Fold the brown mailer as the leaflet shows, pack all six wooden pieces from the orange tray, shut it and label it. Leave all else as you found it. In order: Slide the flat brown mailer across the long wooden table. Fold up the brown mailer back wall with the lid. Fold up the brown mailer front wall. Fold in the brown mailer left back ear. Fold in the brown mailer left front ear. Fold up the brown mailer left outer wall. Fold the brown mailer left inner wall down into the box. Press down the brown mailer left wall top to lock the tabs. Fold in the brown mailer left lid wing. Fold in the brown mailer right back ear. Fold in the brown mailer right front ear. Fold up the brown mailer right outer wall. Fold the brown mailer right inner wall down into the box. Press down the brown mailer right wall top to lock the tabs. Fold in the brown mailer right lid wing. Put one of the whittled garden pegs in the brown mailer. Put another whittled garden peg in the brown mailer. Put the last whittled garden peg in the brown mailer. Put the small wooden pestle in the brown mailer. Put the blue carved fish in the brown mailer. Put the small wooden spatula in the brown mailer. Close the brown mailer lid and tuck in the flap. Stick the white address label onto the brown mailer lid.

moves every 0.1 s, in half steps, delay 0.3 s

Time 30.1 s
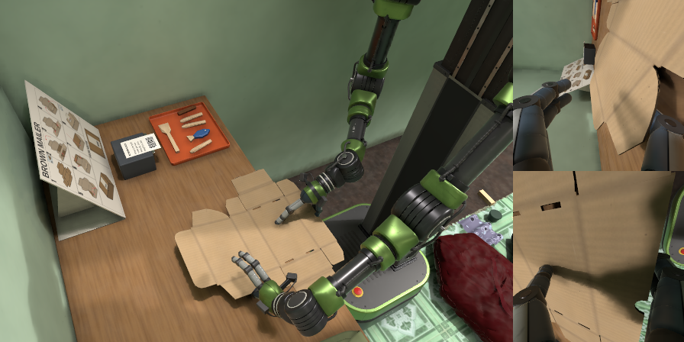C549 R543758432463591480580542542126t500424644i512571646m488571647e602697531 L501737376433517572512599487079t500549646i512453647m488453647e601677385

Lt500497500
Rt500512505
Rt500513505 L502494503500500503500
R501518504 L516478511495508516500
R501522504t500514505 L533458521488514531500t500498500
L545442527482520540500
Rt500515505 L551434529479520543500
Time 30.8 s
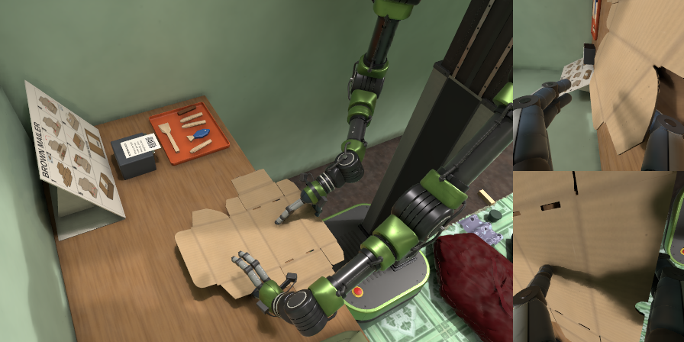C549 R543758432462590479580543542126t500424645i512571646m488571647e602697531 L501736376433517572511599487078t500548645i512453647m488453647e602678385

L554436530475518541500
R500522503t500516505 L558442532474518539500
Rt500517505 L563448535474516539500
L567454537473516537500
Rt500518506 L571462539473516537500
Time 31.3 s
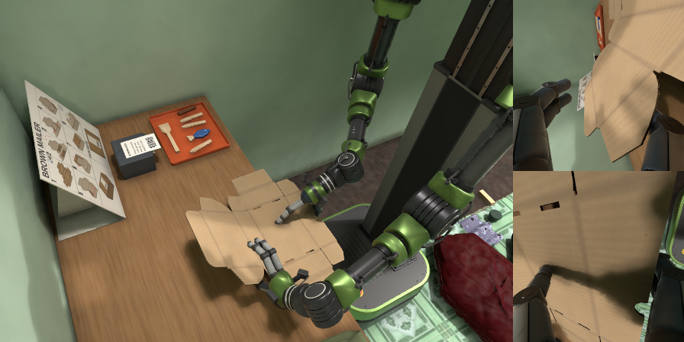C549 R543758432461590479580544542126t500424644i512571646m488571647e602697532 L510725381439510579482595474078t500549645i512453647m488453647e616689394

L574470540472516536500
Rt500519506 L577482540472514536500
R501524504 L578492542471512534500
Rt500520506 L578502542471512534500
L576510543472510533500
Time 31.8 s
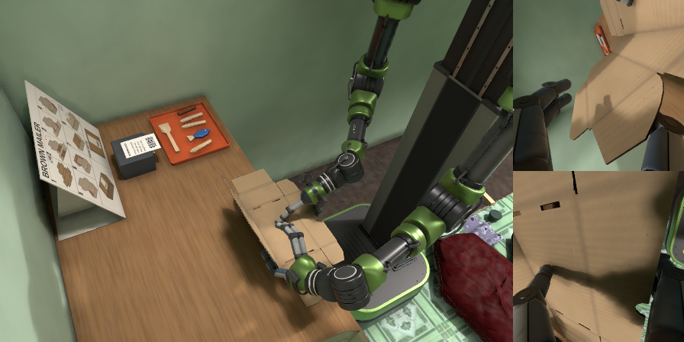C549 R543758431461590479579544541126t500425644i512571646m488571647e602697531 L524717389445511583455580460078t500549645i512453647m488453647e631696404

Rt500521506 L575518541472510533500
L574526540472508533500
Rt500522506 L570536538469508533500
L563540535473506530500
L542530524480504520500
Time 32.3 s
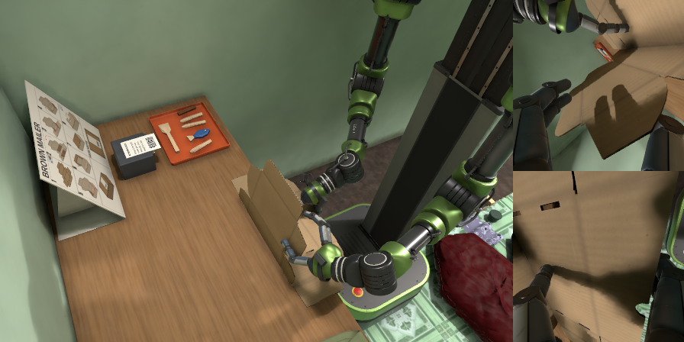C549 R543758431461589479579545541126t500425644i512571646m488571647e602697531 L540718397449515584435558450078t500549645i512453647m488453647e646699416

Rt500522507 L515512507495502506500
Rt500523507 L477486482512498489500
L445466459527496473500
L425460439536492461500
Rt500524506 L418464426538490457500
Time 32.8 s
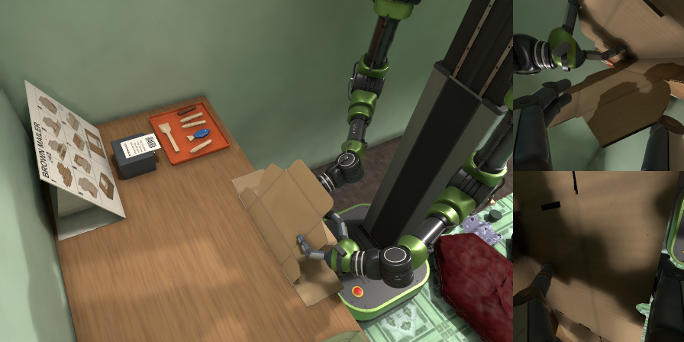C549 R543758431461589479579545541126t500425645i512571646m488571647e602697531 L549723402449519584426539446078t500548645i512453647m488453647e653699422

L420476415538488457500
Rt500525506 L427486407536488458500t500501500
L438498399535486459500
L453508396530486463500
L478512389523488471500
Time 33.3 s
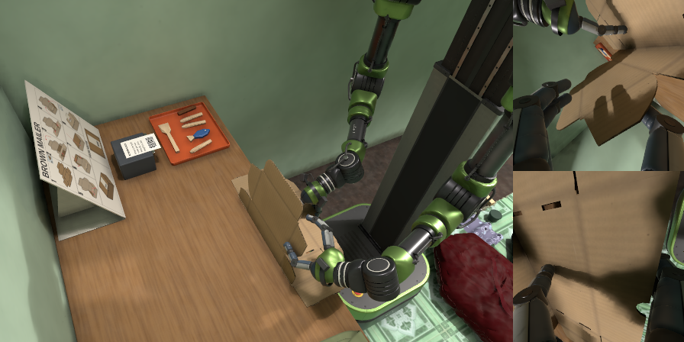C549 R543758431460589478579545541126t500426645i512571646m488571647e602697531 L535717389448512585443569455077t500547645i512453647m488453647e635697406

L502512394515492479500
Rt500524506 L512508422508496487500t500501500
hold
hold
hold
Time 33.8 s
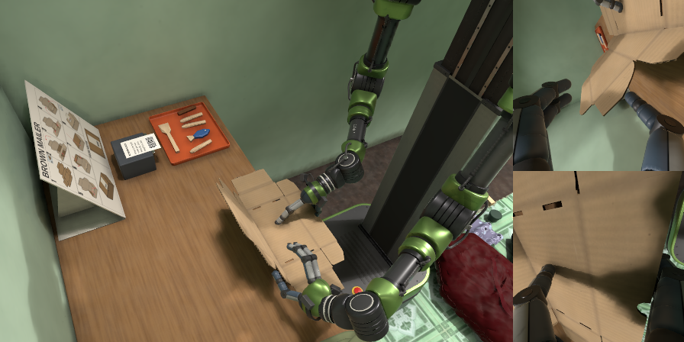C549 R543758431460589478579545541126t500427645i512571646m488571647e602697531 L528718368444509582463586466078t500548646i512453647m488453647e624690391

hold
hold
Rt500525506 L500500500
L499500498
L498502497
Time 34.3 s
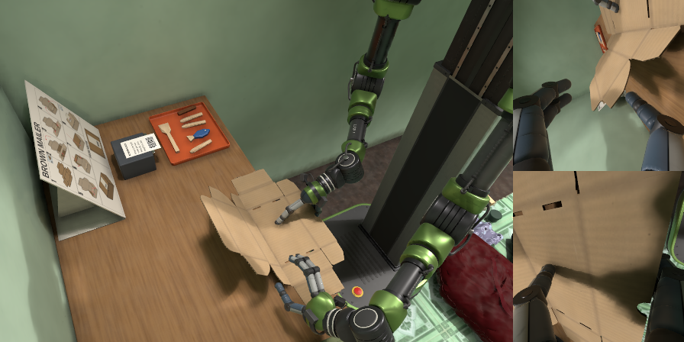C549 R543758431460589478579545541126t500427645i512571646m488571647e602697531 L529719365444509582465587466078t500549646i512453647m488453647e623690389

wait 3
Ri500495500m500496499
Ri500487503m500490502 L498500501
Ri500485502m500488502
Ri500486502m500487502
Ri500489500m500489500
